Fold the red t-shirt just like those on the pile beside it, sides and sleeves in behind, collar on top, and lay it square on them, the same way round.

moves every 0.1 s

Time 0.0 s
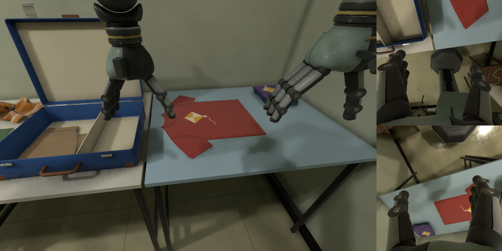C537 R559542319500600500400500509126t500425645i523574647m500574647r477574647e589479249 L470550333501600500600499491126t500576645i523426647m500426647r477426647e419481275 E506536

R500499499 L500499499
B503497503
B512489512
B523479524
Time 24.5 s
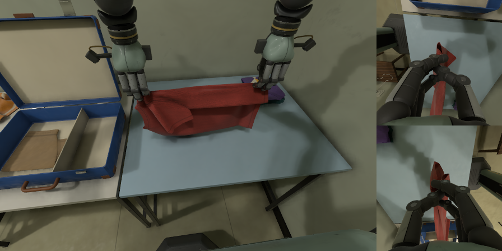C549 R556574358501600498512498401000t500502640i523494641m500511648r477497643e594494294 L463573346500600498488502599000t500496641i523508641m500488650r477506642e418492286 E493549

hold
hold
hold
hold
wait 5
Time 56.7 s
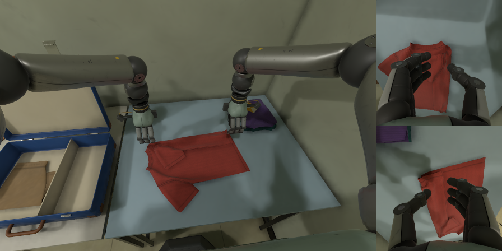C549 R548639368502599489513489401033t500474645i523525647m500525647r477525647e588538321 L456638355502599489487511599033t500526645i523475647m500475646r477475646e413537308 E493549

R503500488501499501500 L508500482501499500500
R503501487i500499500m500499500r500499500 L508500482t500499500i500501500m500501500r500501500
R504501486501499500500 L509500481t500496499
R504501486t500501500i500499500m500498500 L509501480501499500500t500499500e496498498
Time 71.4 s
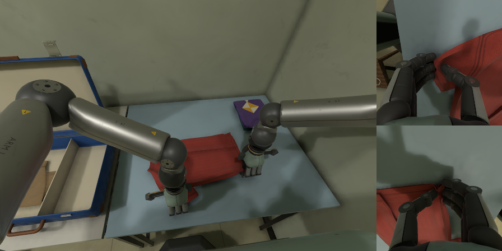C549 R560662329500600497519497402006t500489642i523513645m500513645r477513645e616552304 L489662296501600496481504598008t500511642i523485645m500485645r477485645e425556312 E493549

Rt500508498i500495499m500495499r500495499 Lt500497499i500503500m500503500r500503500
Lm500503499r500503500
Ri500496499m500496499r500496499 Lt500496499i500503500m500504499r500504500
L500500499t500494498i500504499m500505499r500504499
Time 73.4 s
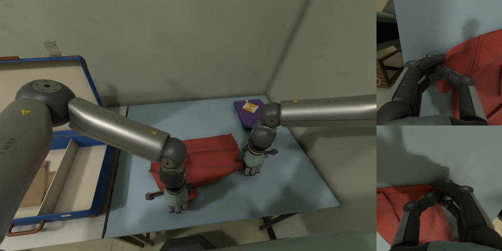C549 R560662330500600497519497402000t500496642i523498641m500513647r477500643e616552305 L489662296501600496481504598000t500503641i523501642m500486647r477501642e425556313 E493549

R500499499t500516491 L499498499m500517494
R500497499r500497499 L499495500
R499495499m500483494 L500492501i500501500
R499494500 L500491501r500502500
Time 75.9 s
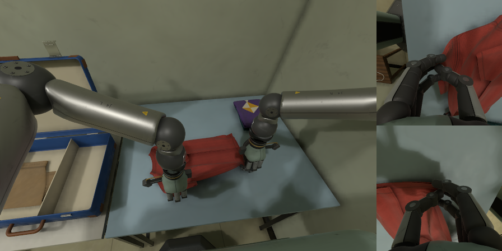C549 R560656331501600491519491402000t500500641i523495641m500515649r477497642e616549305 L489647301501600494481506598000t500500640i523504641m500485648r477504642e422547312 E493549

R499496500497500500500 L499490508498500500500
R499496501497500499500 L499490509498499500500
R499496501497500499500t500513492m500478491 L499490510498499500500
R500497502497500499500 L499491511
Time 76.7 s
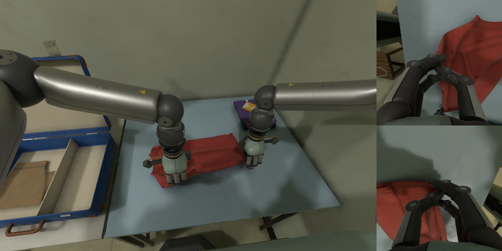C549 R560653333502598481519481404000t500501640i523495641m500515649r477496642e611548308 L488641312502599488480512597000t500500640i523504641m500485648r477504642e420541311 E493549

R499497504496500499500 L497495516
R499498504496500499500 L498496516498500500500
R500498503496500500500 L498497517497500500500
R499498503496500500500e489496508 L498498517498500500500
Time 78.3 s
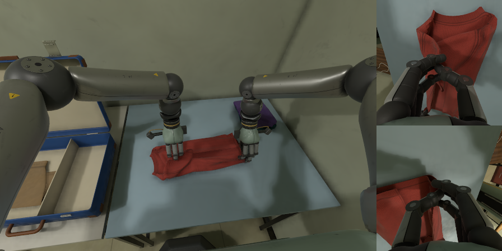C549 R559654339505592460518460410000t500501640i523495641m500515649r477495641e595546319 L485646338503597474481526595000t500500640i523504641m500485648r477504642e430545313 E493549

R499500501499500500500 L498507507
R499500501498500500500 L498508507499500500500
R499500501 L498507506499500500500
R499500501499500499500 L498507505499500500500
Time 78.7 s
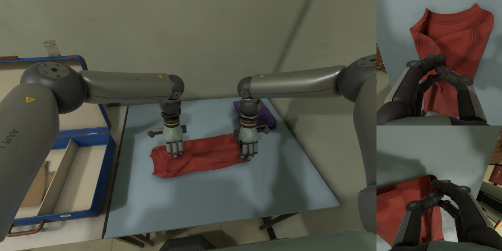C549 R559654340505591458518458411000t500501640i523495641m500515649r477495641e592547320 L484649342503596472481528594000t500499640i523504641m500485648r477504642e434547313 E493549

R499500501499500499500 L498507504499500500500
R499500500499500500500 L498506504
R499500500
hold
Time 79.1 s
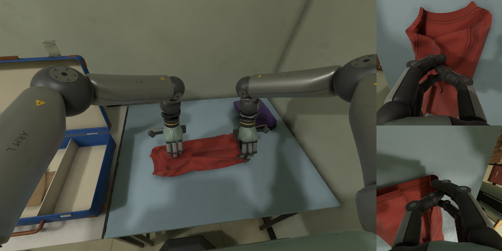C549 R559654341505590457518457412000t500501640i523495641m500515649r477495641e591547321 L484652343503596471481529594000t500499640i523504641m500485648r477504642e436550313 E493549

hold
hold
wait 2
R500500499501500500500 L499502498
R499501499502500500500 L499504498
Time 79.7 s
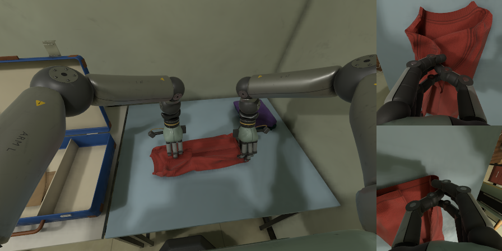C549 R559655341505590458518458411000t500501640i523495641m500515649r477495641e591547321 L484652343503596471481529594000t500499640i523504641m500485648r477504642e436550313 E493549

R499502499503500500500 L499504498501500500500
R500502500504500500500 L499505497502500500500
R500502500504500501500 L499505497502500500500
R499502500504500501500 L500505497502500500500
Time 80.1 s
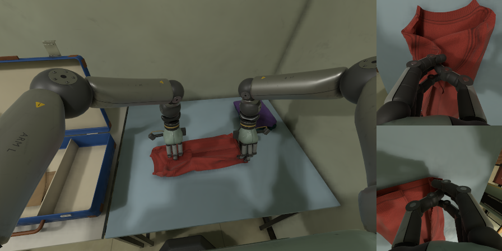C549 R559656341504593463518463409000t500501640i523495641m500515649r477495641e594547319 L484655343503596474481527595000t500499640i523504641m500485648r477504642e435551313 E493549

R499502500504500500500 L500505498502500500500
R500502500503500500500 L499504498502500500500
hold
hold
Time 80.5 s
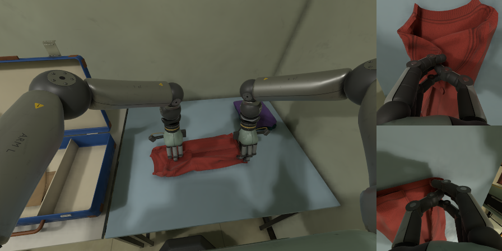C549 R559657342504594466518466408000t500501640i523495641m500515649r477495641e595548319 L484656343503597476481525595000t500499640i523504641m500485648r477504642e434552313 E493549

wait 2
R499499499501500500500
Rt500510495i500502501m500480493r500501501 Lt500490495i500499501m500519493r500499501
R499499499501500500500t500499500i500508503m500487495r500508503 L499499499501500500500t500501500i500492503m500512496r500493503
R499499499502500500500t500492504i500512505m500491497r500511505 Lt500509504i500489505m500508498r500489505
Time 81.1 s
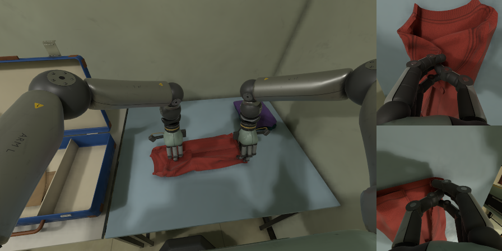C549 R559657342504594467518467408000t500501641i523497642m500515649r477497642e596548318 L484656343503597476481524595000t500500641i523502642m500485649r477503643e434552313 E493549

Rt500486504i500515504m500496497r500515504 L499499499501500500500t500514504i500485504m500503498r500485504
R500498499502500500500t500488505i500508503m500493497r500507503 Lt500512504i500493502m500506497r500492502
R500499500502500500500t500487503i500507501m500497497r500507501 L499499500501500500500t500513503i500493501m500501498r500493501
R499499500502500500500t500494501i500502500m500499499r500502500 L499499501t500505501i500498500r500498500
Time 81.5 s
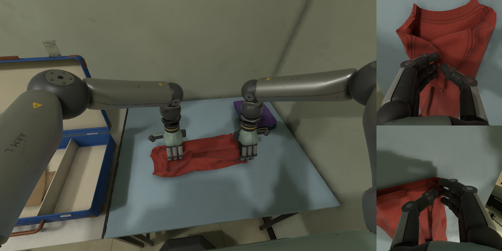C549 R559657342504595470519469407003t500488645i523509647m500509646r477509647e597547318 L484656343503597477481523595005t500512645i523491646m500490646r477490646e434551313 E493549

R499499500502500500500t500495500i500505500m500505500r500505500 L499499501501500500500t500504500i500495500m500495500r500495500
R499499501502500500500t500500499i500502500m500503501r500502500 Lt500501500i500497501m500497501r500498500
R499499502502500500500t500497499i500505500m500506500r500505500 L499499500501500500500t500503500i500495501m500495501r500495500
R499498502502500500500t500499500i500502500m500502500r500502500 L499499501502500500500t500501500i500498500m500498500r500498500
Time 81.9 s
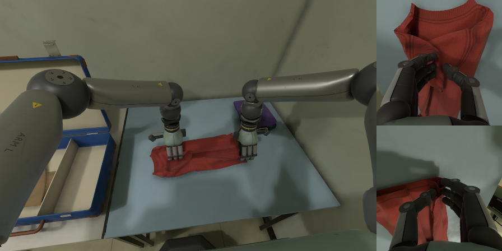C549 R559657343504596472519472406010t500485645i523513646m500513646r477513646e598547317 L484656344503598478481522596012t500516645i523486647m500486647r477487647e434551313 E493549

R499498501502500501500t500496500i500505500m500505500r500505500 L499499502t500504500i500495500m500495500r500495500
R499499501502500501500t500498500i500502500m500502500r500502500 L499499502501500500500t500501500i500499500m500499500r500499500
R499499503503500500500t500495500i500505500m500505500r500505500 L499499503502500500500t500504500i500496500m500496500r500496500
R498499504505500500500t500495500i500505500m500505500r500505500 L498499504503500500500t500505500i500496500m500496500r500495500
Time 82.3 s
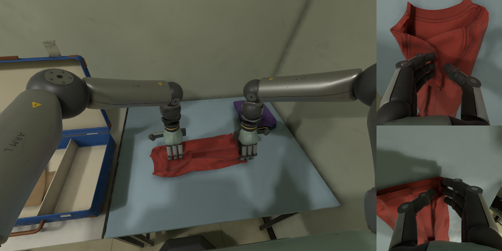C549 R558657345503597476519475405017t500482645i523517646m500517646r477517646e599547316 L484656345502598481481519596018t500518645i523483647m500483647r477483647e433551313 E493549

R498499506505500500500 L498499506504500500500i500496500m500496500
R498499509506500501500t500498500i500501500m500501500r500502500 L498499508504500501500t500501500i500499500m500499500r500499500
R497499511506500501500t500498500i500502500m500502500r500502500 L498499511504500501500t500502500i500498500m500498500r500499500
R497499512506500500500i500501500 L498499512504500500500r500499500
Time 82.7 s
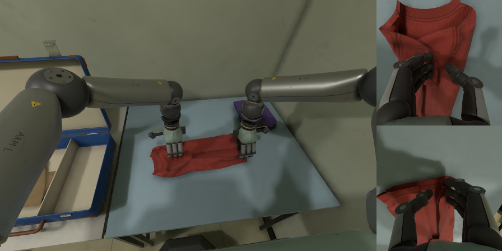C549 R558657349502599484519484403025t500478645i523520646m500520646r477521647e601547316 L483656350501599486481514597025t500522645i523480647m500480647r477480647e434551313 E493549

R497499512506500500500 L497499513505500500500
R497499511505500501500t500499500i500501500r500501500 L496499512505500500500i500499500m500499500
R498498510505500501500 L497499509504500501500t500501500r500499500
R498498508506500501500t500499500i500501500m500501500r500501500 L498499507504500501500t500501500i500499500m500499500r500499500
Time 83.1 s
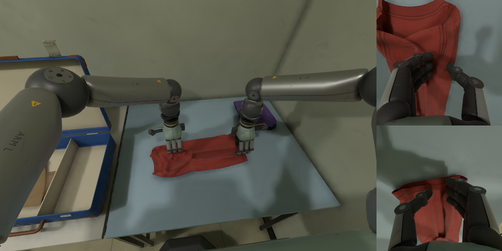C549 R557657355501600492519492402027t500477645i523522646m500522646r477522647e601546315 L482656355501600493481507598027t500523645i523478647m500478647r477478647e434550313 E493549

R498497506t500499500i500501500 L499498506504500500500
R499495504502500500500t500498500i500502500m500501500r500501500 L498495505t500501500i500499500m500499500r500499500
R498491504502500500500i500501500m500501500r500501500 L498492504501500500500t500501500i500499500m500499500r500499500e503493501
R498488503502500500500i500501500m500501500r500501500 L498489503502500500500i500499500m500499500r500499500
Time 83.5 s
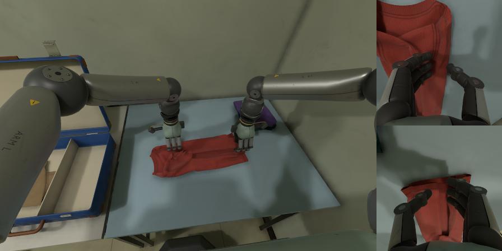C549 R556655357500600496519496402030t500475645i523523647m500523646r477523647e602546315 L482655358501600496481504598029t500524645i523477647m500477647r477477647e434549313 E493549

R499486502502500500500m500501500r500501500 L499486503t500501500i500499500m500499500r500499500
R499484502 L499486502501500500500r500499500
R499483503501500500500 L499485502501500500500
R499484501501500500500t500499500i500501500m500501500r500501500 L498485501502500500500t500501500i500499500m500499500r500499500
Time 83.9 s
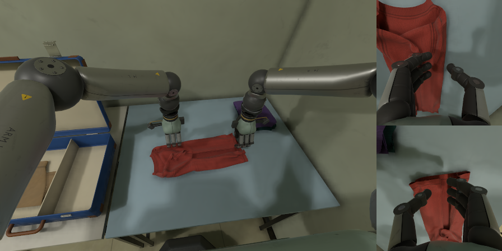C549 R556649359500600499519499402031t500475645i523524647m500524646r477524647e603543314 L481649360500600498481502598031t500525645i523476647m500476647r477476647e433545313 E493549

R499484500501500500500 L499486500r500499500
R499486500501500500500i500501500 L499487499t500501500m500499500
R499492500 L499491500
R500497499 L499497499
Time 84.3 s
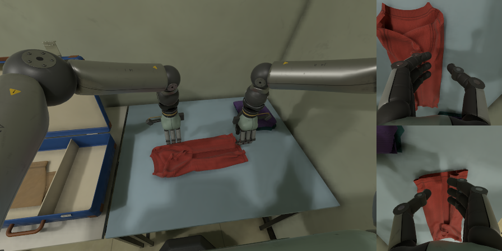C549 R556644360500600500519500402033t500474645i523524647m500524647r477524647e604540313 L481644360500600500481500598033t500526645i523476647m500476647r477475647e432542313 E493549

hold
R499499499
hold
hold
L502500488503499501500
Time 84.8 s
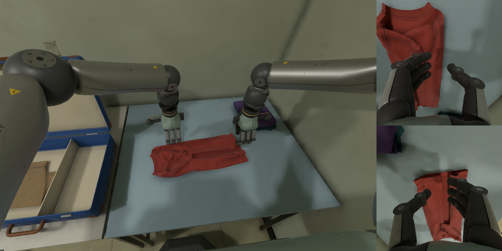C549 R556644360500600500519500402033t500474645i523525647m500525647r477524647e604540313 L481644360500600500481501598033t500526645i523476647m500475647r477475647e432542312 E493549

L505500478505498501500
L505499475506498500500
L505500476506498500500
L505501478505498500500
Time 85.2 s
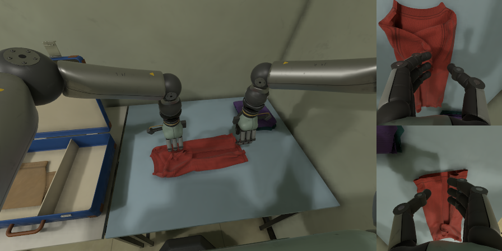C549 R556644360500600500519500402033t500474645i523525647m500525647r477524647e604540313 L484644351499600508478492597033t500526645i523476647m500475647r477475647e426541312 E493549

L505502480505498500500
L504502481505498500500
L503502482505498500500
L502502485505498500500
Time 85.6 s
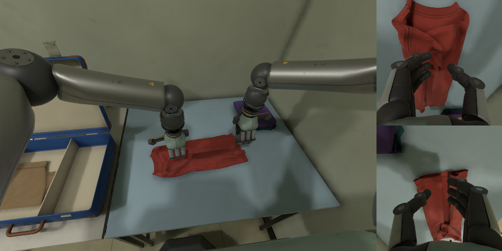C549 R556644360500600500519500402033t500474645i523525647m500525647r477524647e604540313 L486646343498599516475484595033t500526645i523476647m500475647r477475647e424541311 E493549

L502503488505498500500
L502504491505498500500e506501501
L501504494505498500500
L500504497504498500500
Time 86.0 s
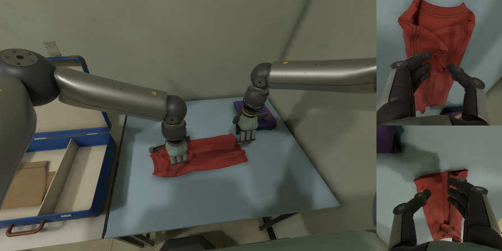C549 R556644360500600500519500402033t500474645i523525647m500525647r477524647e604540313 L487647340497597523472477593033t500526645i523476647m500475647r477475647e426541312 E493549

L499506498
L499509499
L499510499
L499511499
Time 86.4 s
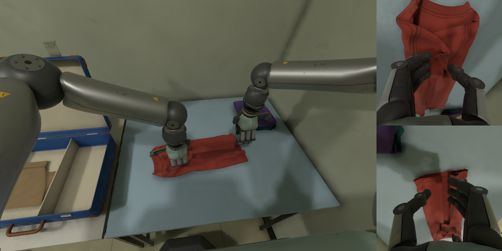C549 R556644360500600500519500402033t500474645i523525647m500525647r477524647e604540313 L487651340497597525471476592033t500526645i523476647m500475647r477475647e426544312 E493549

L499511499
L499511500
L499509500
L500505500
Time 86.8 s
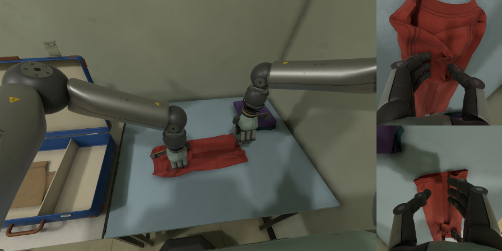C549 R556644360500600500519500402033t500474645i523525647m500525647r477524647e604540313 L486656340497597525471476592033t500526645i523476647m500475647r477475647e427547312 E493549

L500502500
L499501501
L498500503
L497499505
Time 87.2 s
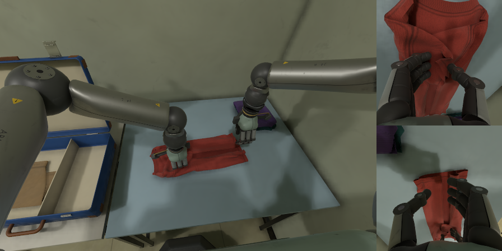C549 R556644360500600500519500402033t500474645i523525647m500525647r477524647e604540313 L486657341497597525471476592033t500526645i523476647m500475647r477475647e427548313 E493549

L497499507
L496499508
L496499509
L496499510
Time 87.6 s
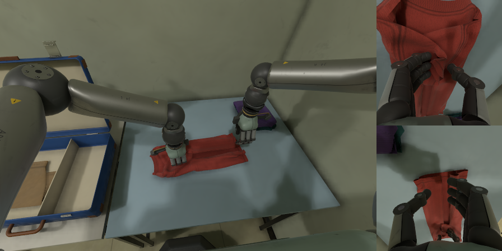C549 R556644360500600500519500402033t500474645i523525647m500525647r477524647e604540313 L485657345497597525471476592033t500526645i523476647m500475647r477475647e426548312 E493549

L496500510
L495500510
L495499510
L496499509
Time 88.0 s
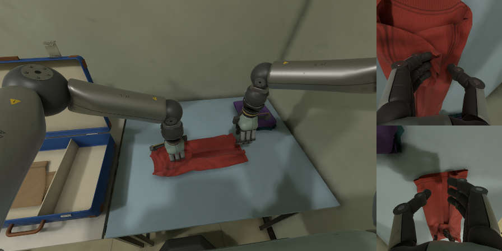C549 R556644360500600500519500402033t500474645i523525647m500525647r477524647e604540313 L484657350497597525471476592033t500526645i523476647m500475647r477475647e426548312 E493549

L497499509
L497500509
L496500509
L496499509
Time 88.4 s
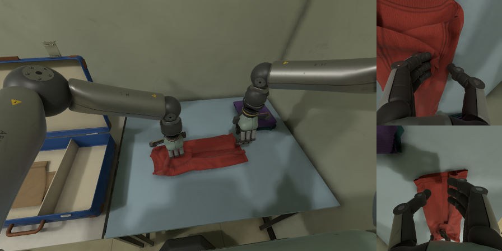C549 R556644360500600500519500402033t500474645i523525647m500525647r477524647e604540313 L482658354497597524471476592033t500526645i523476647m500475647r477475647e426549312 E493549

L496499509e505499501
L496499509
L497499509
L496500509
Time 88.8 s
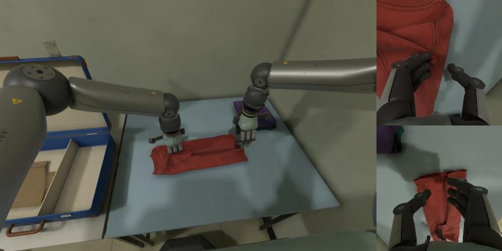C549 R556644360500600500519500402033t500474645i523525647m500525647r477524647e604540313 L481657359497597525471476592033t500526645i523475647m500475647r477475647e427548312 E493549

L496500509
L497499509
L497499508
L497498508
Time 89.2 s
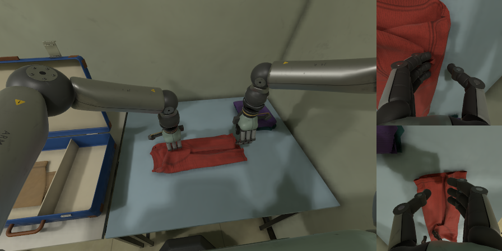C549 R556644360500600500519500402033t500474645i523525647m500525647r477524647e604540313 L480658363497597525471476592033t500526645i523475647m500475647r477475647e427549313 E493549

L497497508
L497494509
L497490509
L497487508
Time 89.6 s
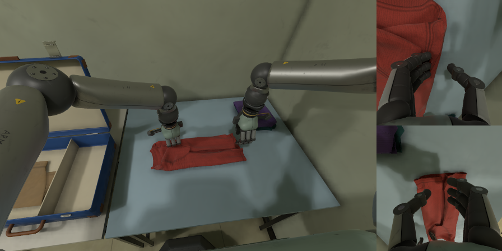C549 R556644360500600500519500402033t500474645i523525647m500525647r477524647e604540313 L479655367497597525471476592033t500526645i523475647m500475647r477475647e428548313 E493549

L497486505
L497486501500500501500
L497486498
L497485494
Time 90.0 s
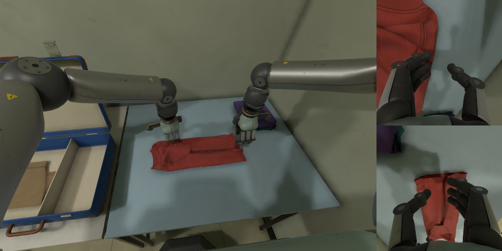C549 R556644360500600500519500402033t500474645i523525647m500525647r477524647e604540313 L478649369497597525471475593033t500526645i523475647m500475647r477475647e427544312 E493549

L496483491
L495482489
L495483487
L497489491
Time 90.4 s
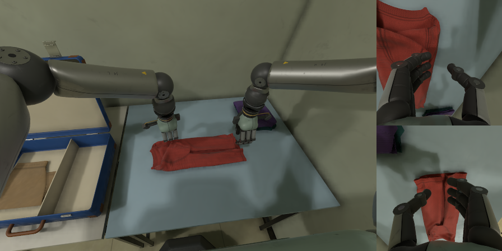C549 R556644360500600500519500402033t500474645i523525647m500525647r477524647e604540313 L476642364497597525471475592033t500526645i523475647m500475647r477475647e423539311 E493549

hold
hold
hold
R493499498t500499500i500501500m500501500r500501500e493497504 L497499493498501499500t500501500i500499500m500499500r500499500
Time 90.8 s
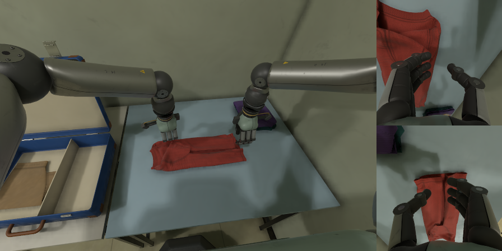C549 R556644360500600500519500402033t500474645i523525647m500525647r477524647e604540313 L476641364497597525471475592033t500526645i523475647m500475647r477475647e422539311 E493549

R487499496500501500500t500498500i500502500m500502500r500502500 L494499487497502499500
R484499495 L492500484497503500500e494496498
R484500495500501500500 L492501483496503500500
R484501496500501500500t500499500i500501500m500501500r500501500 L493501483495503500500t500502500i500499500m500499500r500499500
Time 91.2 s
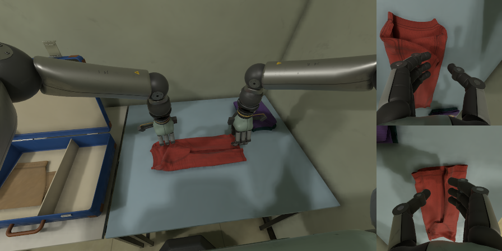C549 R550644358500600500518500402036t500472645i523526647m500526647r477526647e601540315 L474642358498598520475480595035t500527645i523475647m500474647r477474647e419537310 E493549

R483501496500502500500t500498500i500501500m500501500r500501500 L493502483495503500500t500501500
R482502496i500502500m500502500r500502500 L493503483495503499500t500502500i500498500m500499500r500499500
R483503496500501499500 L493505483494503499500t500501500i500499500
R485503496499502499500t500498500i500502500m500502500r500502500 L493505485494503500500t500502500i500498500m500498500r500498500
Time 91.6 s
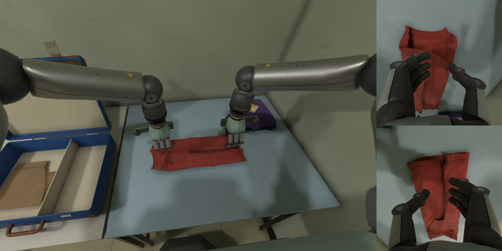C549 R543646357500600499516499401039t500471645i523528647m500528647r477528647e596541318 L471644351499599512479489597037t500528645i523473647m500474647r477474647e414538309 E493549

R487504496499502500500 L494506487495504500500t500501500i500499500m500499500r500499500
R489505497t500497500i500502500m500502500r500502500 L496507488494504500500t500502500i500498500m500498500r500498500
R491505497500501500500t500499500i500501500 L496507490494504500500t500501500i500499500m500499500r500499500
R494505498500502500500t500498500i500502500m500502500r500502500 L496507494494503500500t500502500i500498500m500498500r500498500
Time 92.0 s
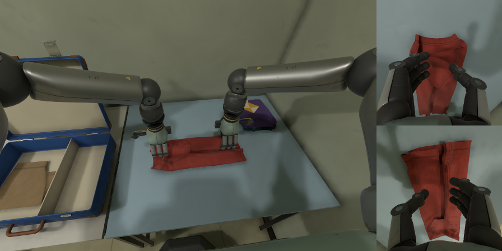C549 R538648356501600498513498401043t500469645i523529647m500530647r477530647e592543320 L469647346500600503485497599040t500530645i523472647m500472647r477472647e414539308 E493549

R495506498 L497509496495503499500
R497508499 L498510497497502500500
R498511499 L498511499
R499513499 L499513499500500500500
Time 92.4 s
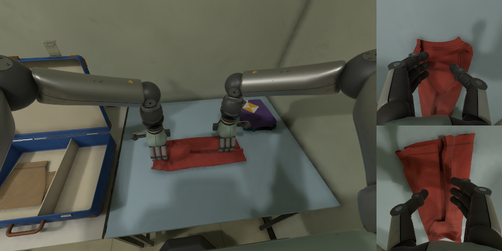C549 R537652356500600498512498401045t500468645i523531647m500531647r477531647e591545321 L468651345500600498488502599042t500531645i523470647m500471647r477471647e415543309 E493549

R499513499 L499514498
R498513499 L499515499
R498513498 L499514499
R499512499 L499513499
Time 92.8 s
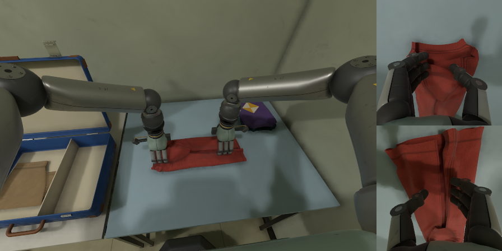C549 R536659355500600498512498401045t500468645i523531647m500531647r477531647e589549321 L468658345500600498488502599043t500531645i523470647m500471647r477471647e416547310 E493549

R500511499 L499511499
L500507499
R500501499 L500502499
hold
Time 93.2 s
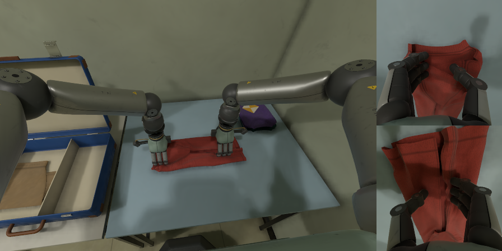C549 R536661356500600498512498401045t500468645i523531647m500531647r477531647e589551322 L468661345500600498488502599043t500531645i523470647m500471647r477471647e416549310 E493549

R500501499
Lt500500499
Rt500497500i500503500m500503500r500503500 Lt500502500i500498500m500498500r500498500
R500501498 L500501498t500504500i500497500m500497500r500496500
Rt500496500i500504500m500504500r500504500 L500501497t500503500i500498500m500498500r500497500
R501501497t500496500i500504500m500504500r500504500 L500501496t500506499i500497499m500496499r500494500
